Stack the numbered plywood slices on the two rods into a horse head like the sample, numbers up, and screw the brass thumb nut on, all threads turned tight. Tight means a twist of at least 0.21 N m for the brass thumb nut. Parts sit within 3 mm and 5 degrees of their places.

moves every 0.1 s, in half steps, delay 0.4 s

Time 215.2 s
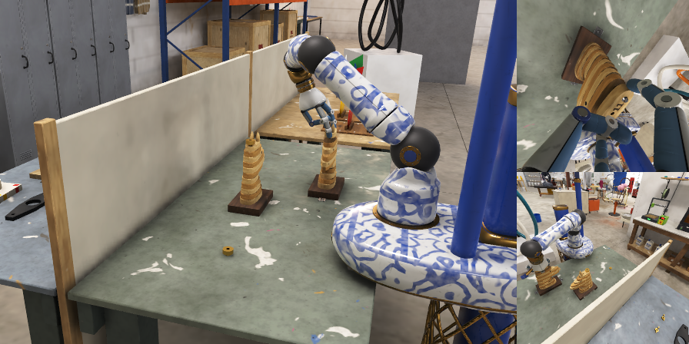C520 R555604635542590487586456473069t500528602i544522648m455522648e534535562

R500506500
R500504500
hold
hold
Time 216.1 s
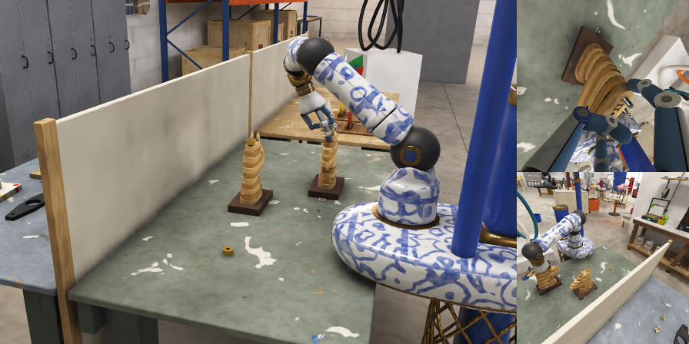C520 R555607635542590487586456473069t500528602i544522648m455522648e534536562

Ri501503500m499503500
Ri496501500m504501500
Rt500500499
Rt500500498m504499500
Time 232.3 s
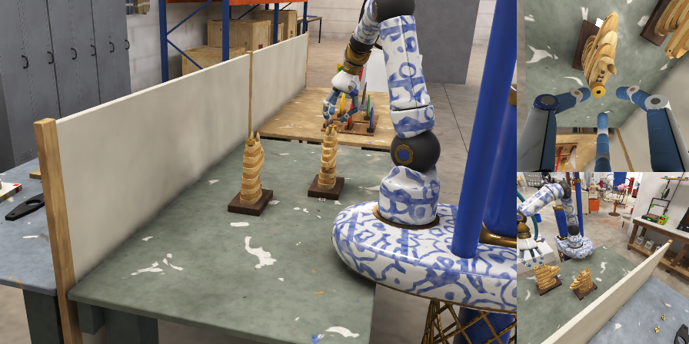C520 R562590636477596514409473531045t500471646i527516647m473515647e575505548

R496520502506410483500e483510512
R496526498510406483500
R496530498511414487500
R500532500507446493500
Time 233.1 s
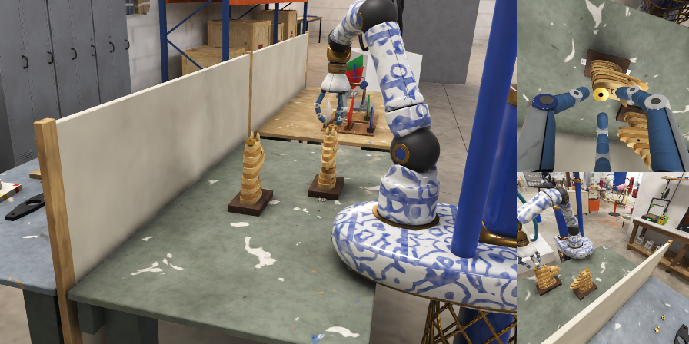C520 R562595638499600499449499414046t500469646i527516647m473515647e569511560

R500502500
hold
hold
hold
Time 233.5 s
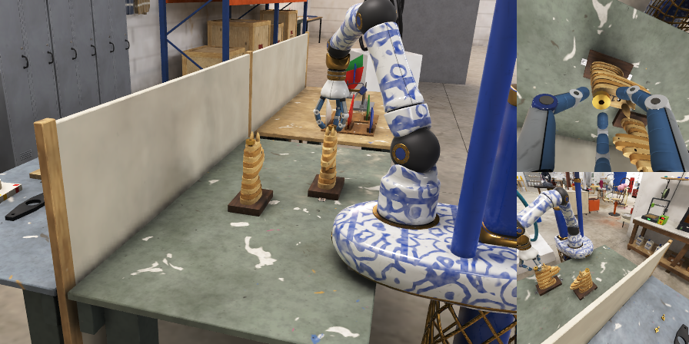C520 R562599638500600500452500412046t500469646i527516647m473515647e569512561

R502498502t500504500i495497500m505498500
hold
R502500502t500504501i495497500m505498500
R502500502t500504501i495497500m505497500
Rt500505500i495497500m505497500
Rt500506500i495497500m505497500
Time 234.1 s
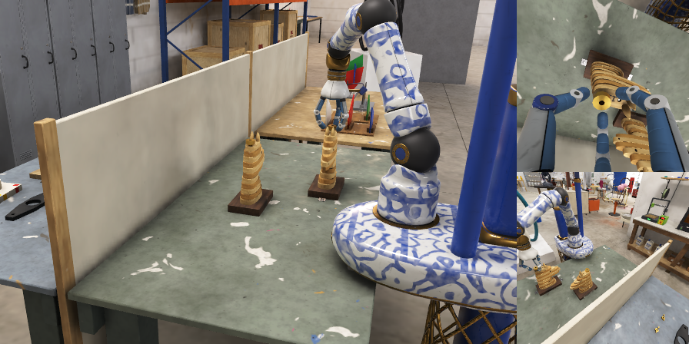C520 R562599638500600500452500412042t500471646i525515647m475514647e569512561

Rt500506500i495497500m505497500
Rt500506500i495497500m501499500
Rt500506499i495497499
R500500500500508500500t500504498i494497497m507496497
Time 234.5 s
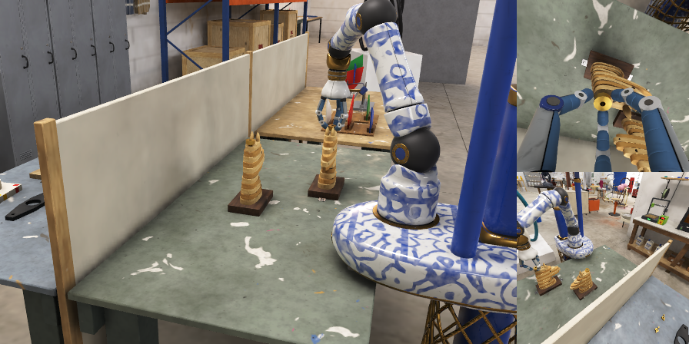C520 R562599639500600500452500412029t500476647i519511647m481511647e569512561

R500500500500548500500t500507496i491494494m512493494
R500500500500592498500t500508496i490494494m513492494
R500500500500610498500i489495494
R500498502500614500500t500508496i487496493m512490493e471508495
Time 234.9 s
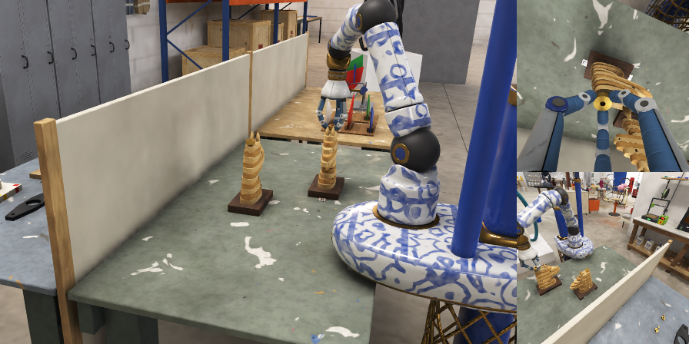C520 R562599639500600500452500412024t500480648i516510648m481511648e569512561

R500498502500616500500t500509496i485495493m513489493
R500500502500616498500i484495492m513488492
R502498502500614498500t500510496
R502498502500616498500
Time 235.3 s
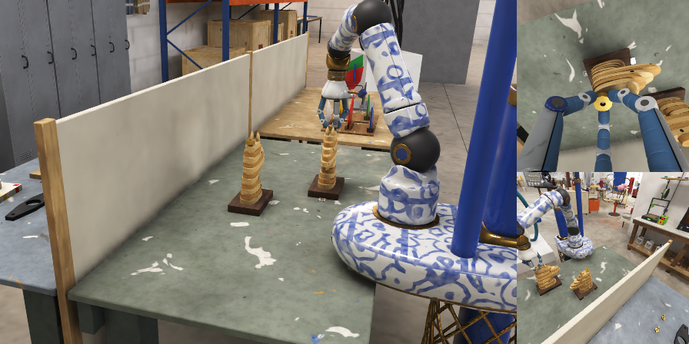C520 R562599638500600500412500452021t500481646i516507647m484511647e566512561

R502498502500616500500i483496493e468514498
R502498502500614500500
R502500502500614498500
R504500502500614498500
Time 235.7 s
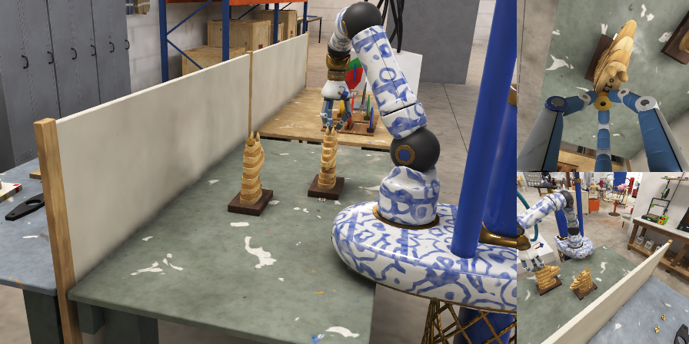C520 R562599638500600500412500547021t500482646i516508646m484511647e560514560

R504500502500614498500i483497492e466522502
R504500502500616500500
R504500502500616500500
R504500502500616498500e464530504
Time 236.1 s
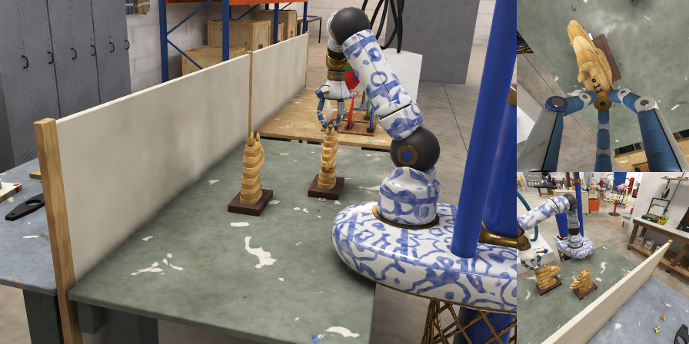C520 R562599638500600500480500598021t500481646i516508647m484511647e553518560

R504500500500614498500
R504500500500614498500i483498493m513489493e464532504
R504500500500614500500
R504500500500616500500
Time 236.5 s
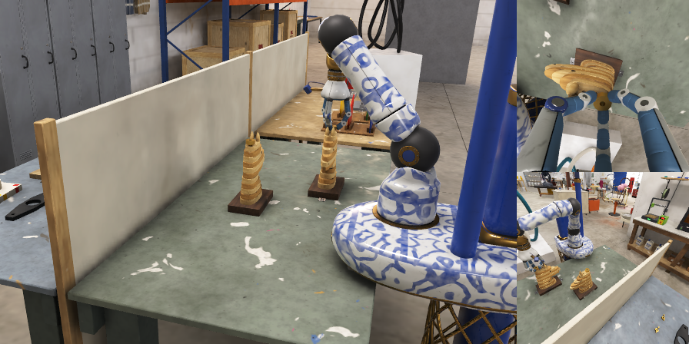C520 R562599639500600500563500578021t500481647i516508646m484510647e546522560

R504500498498616498500e471538509
R504500498498614498500
R502500498500614498500
R502500498500616500500e475538509
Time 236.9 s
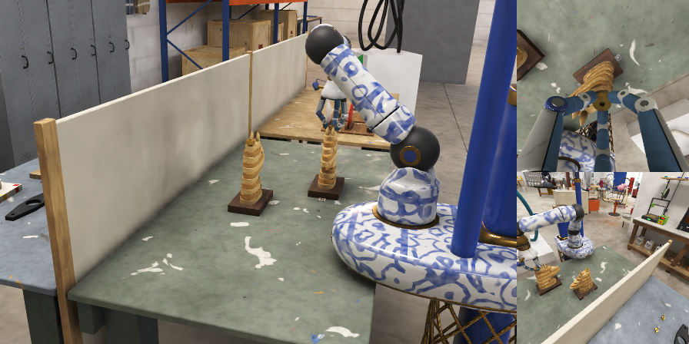C520 R562599639500600500599500513021t500481647i515508646m483510647e539529560

R502500500500616500500
R500500500498606498500
R500500500498566500500
R500500500500524500500
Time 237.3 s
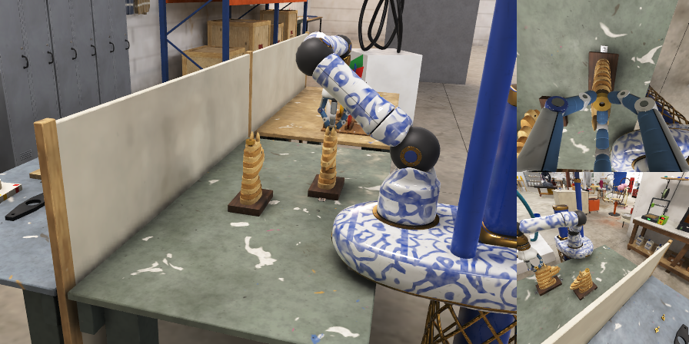C520 R562599639500600500565500424021t500481647i514509646m482509647e533536562

hold
Rt500508496i488497494m514491493
Rt500504498i492499497m509494496
Rt500502499i497500499m503498499
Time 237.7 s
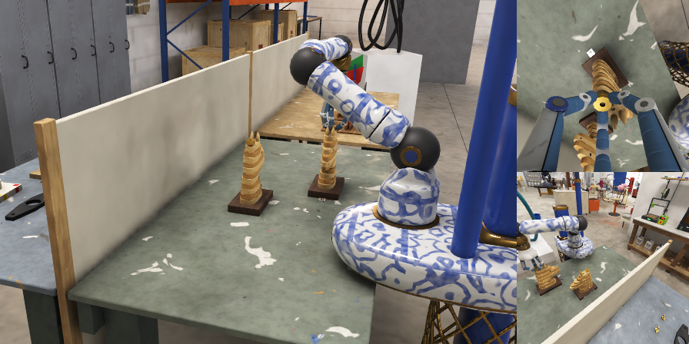C520 R563599639500600500509500400021t500482646i514510647m482510647e530542564

Rt500499500i501500500m499500500
Rt500499500i501501500m499500500
Rt500498500i501501500m499501500
Rt500498500i501501500m498501500
Rt500496500i503502500m497502500
Rt500498500
Ri503502500
Ri503501500m501500499
R500498500t500499500
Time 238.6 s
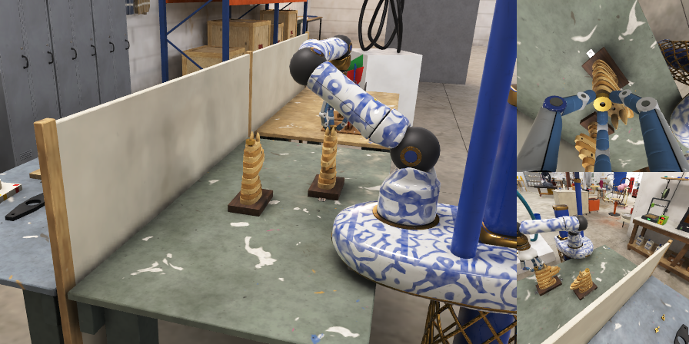C520 R562599639500600500509500400026t500479647i516511647m480511648e530542564

R500496500
R500494500
R500492500i500499500
R500492500500492500500
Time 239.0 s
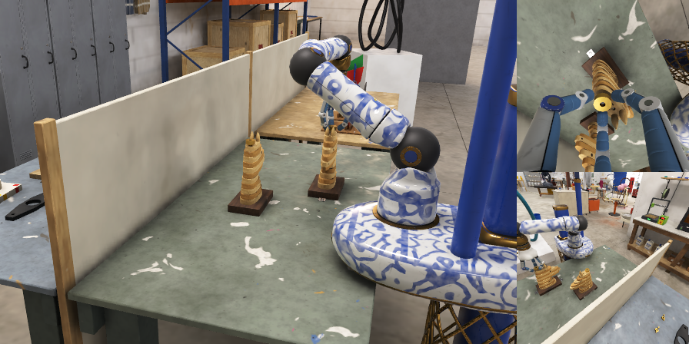C520 R562599639500600500509500400032t500477647i519512647m477512648e530542564

R500494500500452500500e506490497
R500498500500408500500
R500498500500388502500e517468492
R500498500500386502500
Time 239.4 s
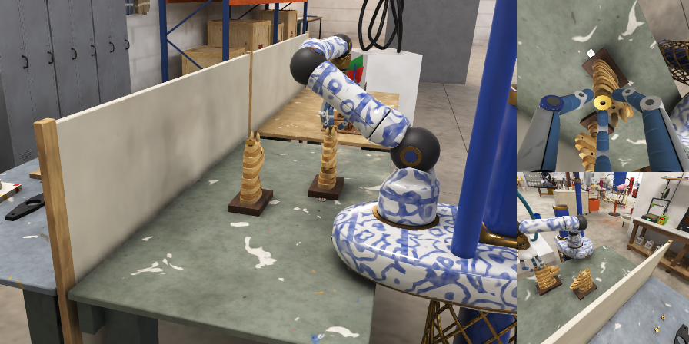C520 R562598639500600500509500400033t500476647i521513647m479512647e530542564

R500500500502384500500
R500500500502384500500e523468489
R500498500500386502500
R500498500500386502500
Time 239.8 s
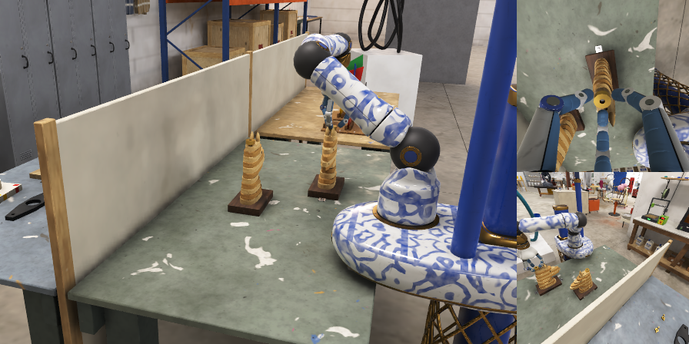C520 R562598639500600500562500421032t500476647i521512647m479512647e533537563

R500498498500386500500e529468493
R500500498500386500500
R500500500500386502500
R502498500500386502500e532476496
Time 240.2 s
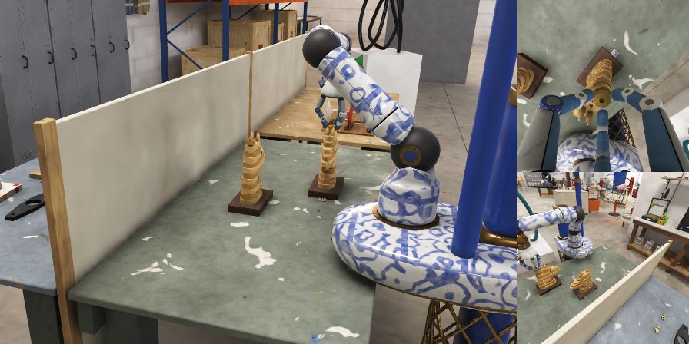C520 R562598639500600500600500498032t500476647i521512647m479512647e538530561

R500498500500386500500
R498500500500384500500
R500500500500384502500
R502498500500386502500e530482501
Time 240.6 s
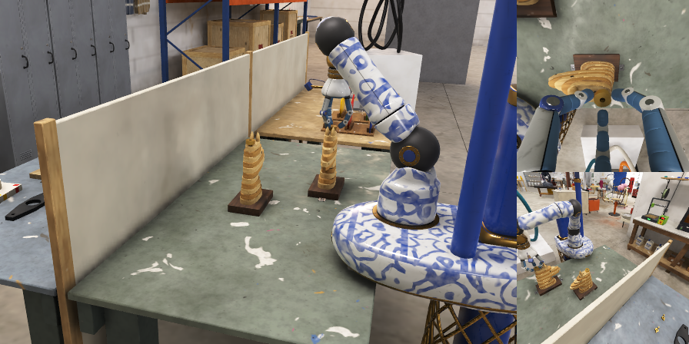C520 R562598639500600500566500575032t500476647i521512647m479512647e546523560

R500498500500386502500
R498500500500386500500
R500500500500384500500
R500498500500386502500
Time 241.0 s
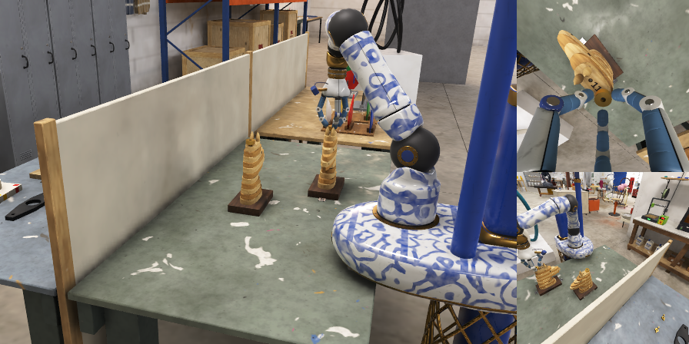C520 R562598639500600500484500599032t500476647i521512647m479512647e553518559

R500498500500386502500e522490502
R502500500500386500500
R500500500500386500500
R500500500500384502500
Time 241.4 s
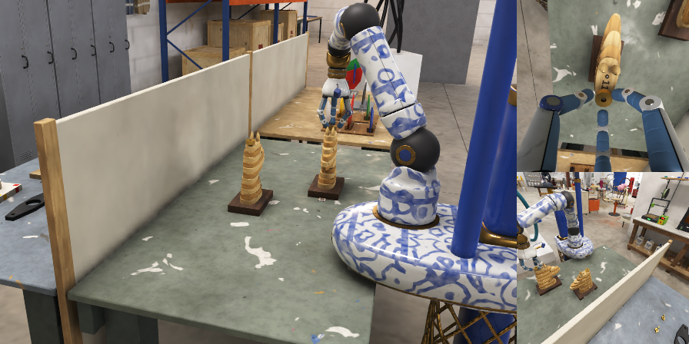C520 R562598639501600500420501560032t500476647i521512647m479512647e560515560

R500500498500384502500
R500500498500394502500
R500500500500436500500
R500502502500478500500
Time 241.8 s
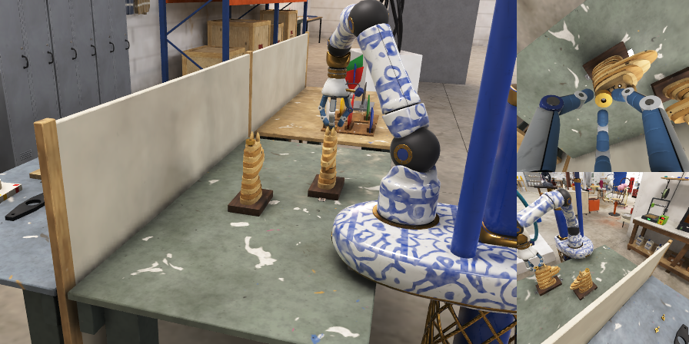C520 R562598639501600500406500466032t500476647i521512647m479512647e565513561

hold
hold
hold
R500504498t500505500i495497500m505497500
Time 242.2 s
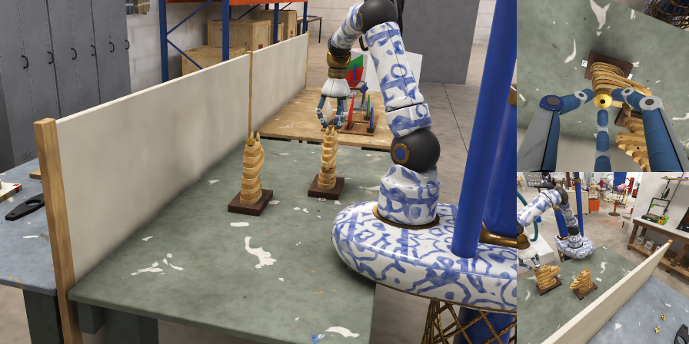C520 R563598639501600500452500412032t500476647i521512647m479512647e570511561

R500508500
R500506500t500505500i495497500m505497500
R502504500t500505500i494497500m501500500
Rt500501500i497499499m503499499
R500502500500508500500t500505498i493496496m509495496
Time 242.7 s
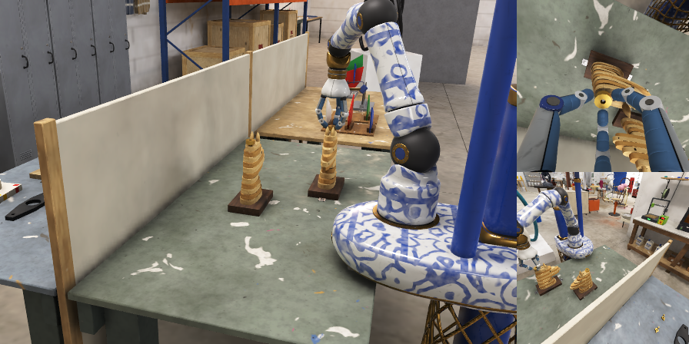C520 R562598639500600499453500412031t500477647i520511647m479512647e570512561

R500502500500548500500t500509496i488493493m515492493e483504496
R500502500500592498500t500509496i487492493
R500502500500610498500t500507496i489494494m512493494
R500500500500616500500t500508496i487494494m512492494
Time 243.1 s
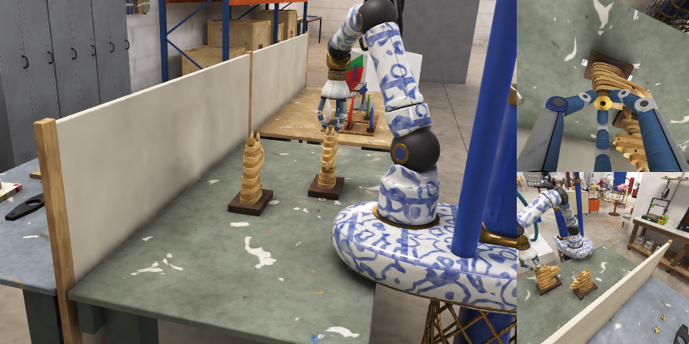C520 R562599639500600500453500412024t500481647i516510648m481511648e569512562

R500500500500614500500t500509495i485493492m513491493
R502500500500616498500t500510496i484493492m514491493
R502500502500616498500e468512498
R500500502500614498500
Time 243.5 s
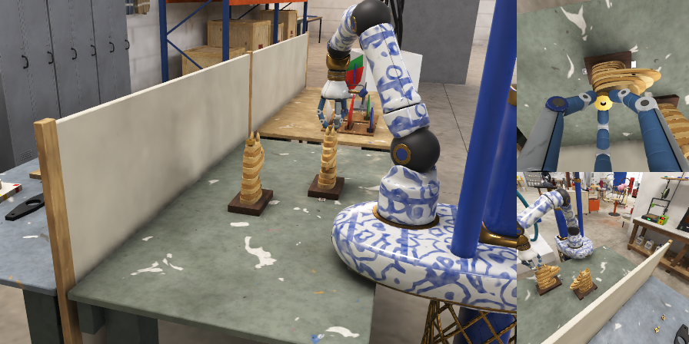C520 R562600639500600500412500452022t500482646i517508647m483510647e565513561

R500500502500614500500m513491493
R502502502500614500500
R502502502500616498500e466520500
R502502502500614498500
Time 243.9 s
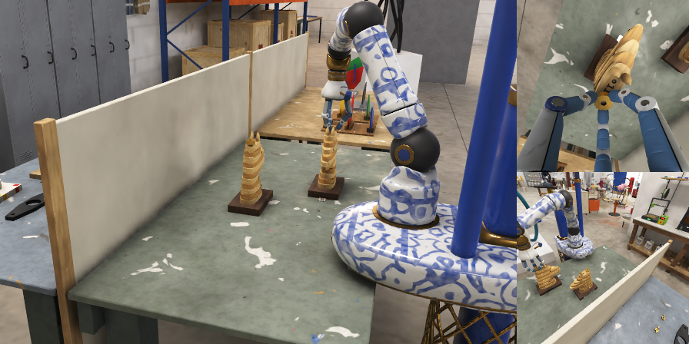C520 R562600638500600500407500537021t500482646i517509647m484510647e560514560

R502500502500614500500
R502500502500616500500t500511495i483495492m512492494e462524502
R502502502500614498500
R502502502500614498500
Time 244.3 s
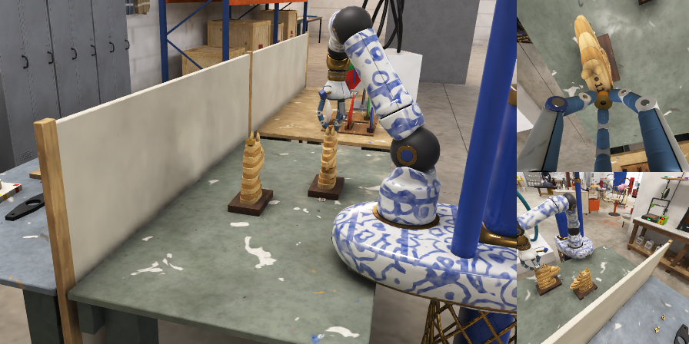C520 R562600638500600500469500595021t500481646i517508647m484510646e553518560

R502502502500616500500e466530506
R502502502500616500500
R502502502500616498500
R504502502500614498500e469536508
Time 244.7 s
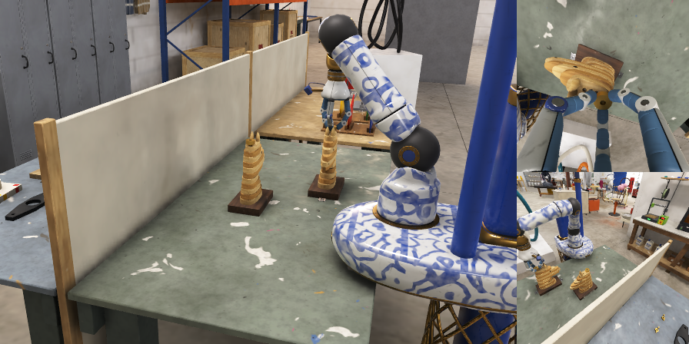C520 R562600638500600500543500590021t500481647i517508647m484509646e546523560

R504502502500614500500
R504502502500616500500e473538511
R504502500498616500500
R502502500498614498500i486494493m515493493
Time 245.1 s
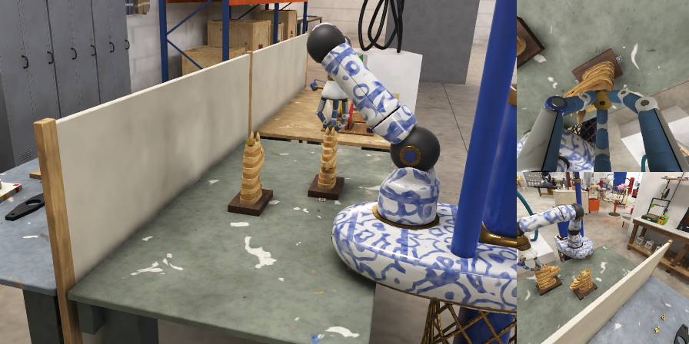C520 R562600639500600500599500513021t500481647i516508646m483509647e539529560

R502502500498616498500e477540511
R502502500500608498500
R502502502500566500500
hold
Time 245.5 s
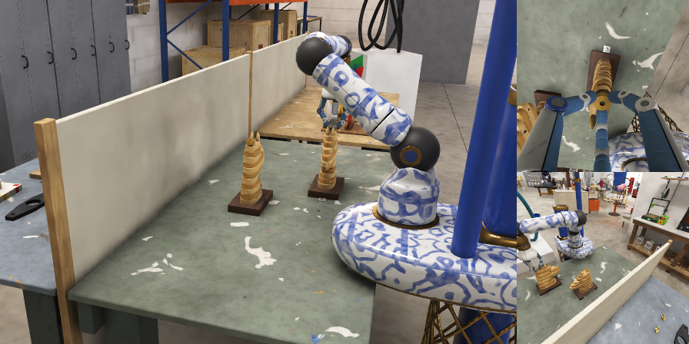C520 R562600639500600500574500433021t500481646i515509646m482508647e533537562

hold
hold
Rt500505498i493496497m508496497
Rt500499500i499500500m501500500
